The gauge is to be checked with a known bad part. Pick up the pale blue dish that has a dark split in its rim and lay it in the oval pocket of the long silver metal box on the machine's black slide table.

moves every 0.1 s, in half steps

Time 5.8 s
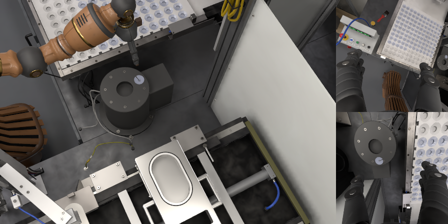C569 R479787424500600500455500589126t500425645i523574647m500574647r477574647e406757388 L348718528539589524570488429126t500576645i523426647m500426647r477426647e241672529

R502500499 L502500499
Ri500503499r500503499
Ri500511495r500511495
Ri500517491r500517491
R496498502i500521487r500521487 L496498500
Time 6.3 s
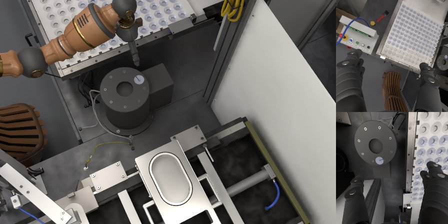C569 R479788424500600500456500590126t500425645i523583643m500574647r477583643e406757388 L349718528539589524570488429126t500576645i523426647m500426647r477426647e242672529

Ri500517489r500517489
Ri500512492r500512492
Ri500508494r500508494
hold
Rt500501500m500499500
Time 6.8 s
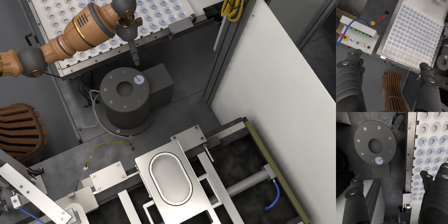C569 R479788424500600500455500589126t500424645i523602630m500574647r477602630e406757388 L349718528539589524570488429126t500576645i523426647m500426647r477426647e241673529

R502502499502506499500t500509500m500491500
R504508500504518496500t500512500m500488500
R509514500507532492500t500511500m500489500
R511520499513546489500t500509499m500490499
R514524497516560488500t500507499m500489499
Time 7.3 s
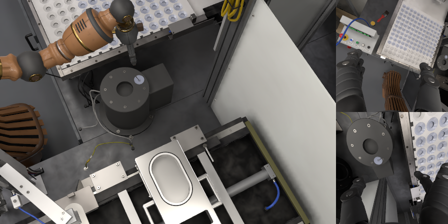C569 R481791424507600506482495598102t500438645i523603629m500558647r477603629e405761386 L348718528539589524570488429126t500576645i523426647m500426647r477426647e241673529

R515528495521570488500t500507500m500489500
R512528492523574488500t500507500m500488500
R509526491525576492500t500507500m500487500
R506526490524576495500t500508500m500489500
R505526488523576497500t500508500m500495500
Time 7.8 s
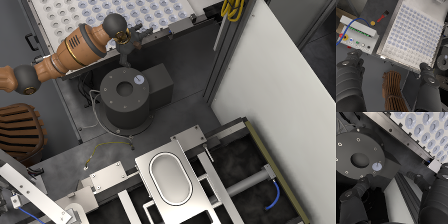C569 R485799422523596516549474583076t500447645i523603629m500541647r477603629e399771379 L348718528539589524570488429126t500576645i523426647m500426647r477426647e241673529

R502524486524578499500t500509500m500497500
R500522487525578501500t500509500
R497524486525576501500t500505500m500499500
R497522486525576501500t500503500i500499501m500489499r500499501
R497520486525576501500i500499500m500499500r500499500
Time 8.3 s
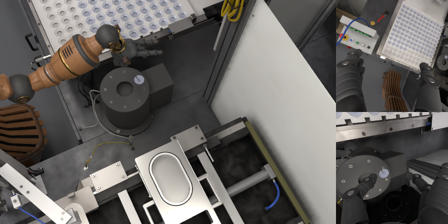C569 R485805419534593517588462529064t500455645i523603629m500537646r477603629e392779374 L349718528539589524570489429126t500576645i523426647m500426647r477426647e242673529

R497520486526576503500t500504500m500501500 L497498499
R497520484528576502500i500501499r500501499
R497518486529574499500i500504496r500504496
R499518489529574499500i500504496r500504496
R497518490531574500500i500504496r500504496
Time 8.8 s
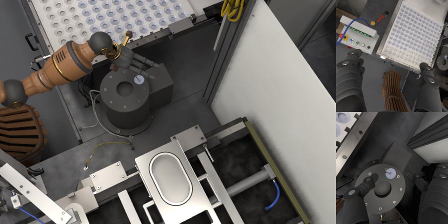C569 R485810415545588513579467449062t500459645i523600632m500538646r477600632e385784372 L348718528539589524570488429126t500576645i523426647m500426647r477426647e242674530

R496518487533572499500
R497518484532572497500
R497516484532568497500
R497514486531562496500 L499500498
R498516487527552496500
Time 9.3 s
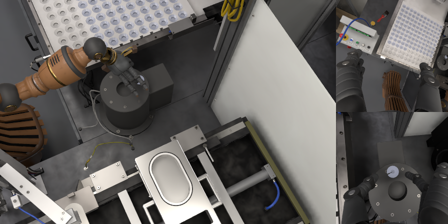C569 R484815411553584508532489406062t500459645i523600632m500538646r477600632e379788370 L348718528539589524570488429126t500576645i523426647m500426647r477426647e242674530

R497514490522542496500
R498514492517530498500
R500512496511518499500
R500508496506510499500
R499504498
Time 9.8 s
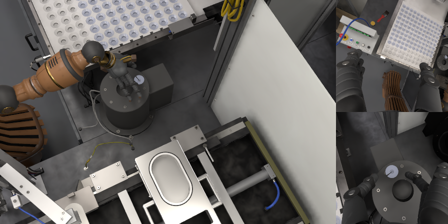C569 R484818409556583507511500401062t500459645i523600632m500538646r477600632e376789369 L348718528539589524570488429126t500576645i523426647m500426647r477426647e241674530

hold
hold
R500502500i500503497m500499500r500503497
R503508501t500505499m500496500
R507518501
R512528501t500501500i500503497m500499500r500503497
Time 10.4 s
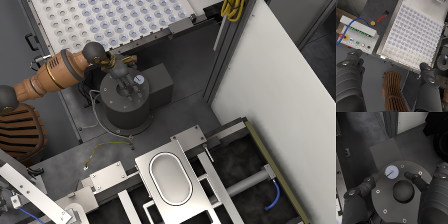C569 R485819410556582507511500401058t500461645i523600632m500536646r477599632e377789369 L348718528539589524570488429126t500576645i523426647m500426647r477426647e242674530

R514534502t500505500i500502498m500492499r500502498
R514532502t500502500i500503497m500499500r500503497
R512524501t500505499i500503498m500493499r500503498
R507516501t500501500i500504496m500503500r500504496
R502510499
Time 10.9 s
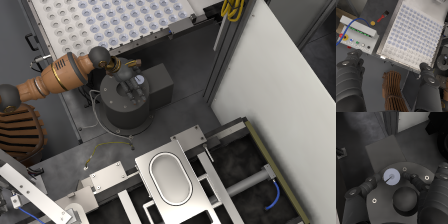C569 R488828410556583507511500401048t500465644i523600631m500531646r477600631e379788369 L348718528539589524570488429126t500576645i523426647m500426647r477426647e241674530

R500504500t500499501m500504501
hold
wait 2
R500500500t500505500m500495500
R500502500
Rt500506500m500495500
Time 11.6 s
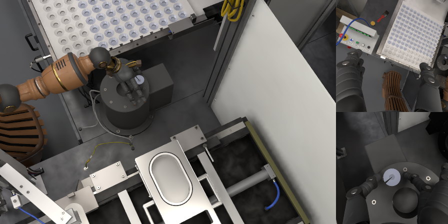C569 R488829410556582507512500401047t500467645i523603629m500532647r477602629e379788369 L348718528539589524570488429126t500576645i523426647m500426647r477426647e241674530

Rt500506500m500495500
Rt500506500m500495500
Rt500506500m500495500
Rt500506500m500495500
Rt500502499i500499501m500497499r500499501
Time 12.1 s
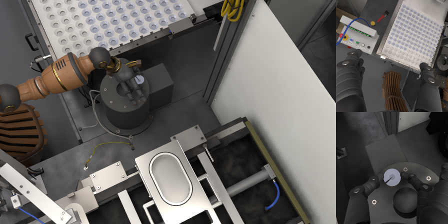C569 R488829410556582507512500401037t500472646i523603629m500527647r477602629e379788369 L348718528539589524570488429126t500576645i523426647m500426647r477426647e241674530

R499500498i500498502r500498502
R501488497i500497503
R502474495500502500500i500497503r500497503
R507454483500508500500i500496503r500496503
R512438470502514499500
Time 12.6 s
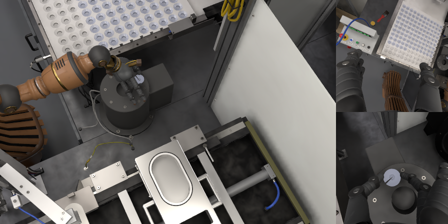C569 R489824408556583505509500400037t500472645i523599632m500527647r477599632e380788369 L348718528539589524570488429126t500576645i523426647m500426647r477426647e241674530

R519428453503522501500
R524426439503530501500
R529424432501534502500
R529426428501534502500
R529426428498534501500
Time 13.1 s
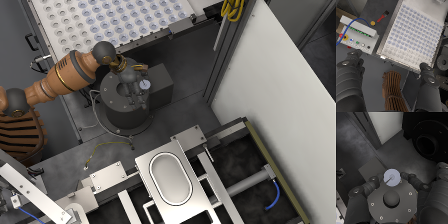C569 R496804392555583492482502402037t500472645i523597633m500527647r477597633e389783363 L349718528539589524570489429126t500576645i523426647m500426647r477426647e241674530

R525426428497534499500
R525424428497534499500 L497498499
R525426425496536500500 L502498499
R526426427494536501500
R526426427494534501500
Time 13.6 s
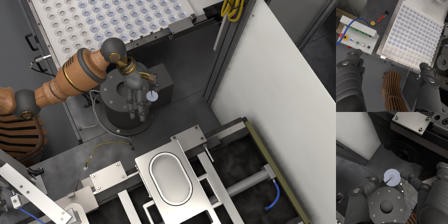C569 R503784372550582472451500413037t500472645i523597633m500527647r477597633e402772358 L348718528539589524570488429126t500576645i523426647m500426647r477426647e241672528

R523426424496534500500
R520428423496536502500
R519432421496536502500
R520438419498536501500
R519448412501536502500
